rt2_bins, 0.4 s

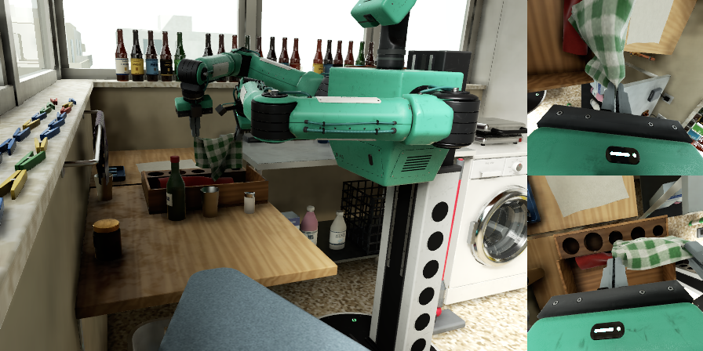R 505 -386 201, -11 -31 -94, -99 5 10, 2. L 357 -378 184, -3 -62 -79, -4 -79 62, 4. Camera 828 925 450, -38 -88 -28, -92 39 3

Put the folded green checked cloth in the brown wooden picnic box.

0 130 158 115 145 127 126 248 129 155 115 155 126 127 246
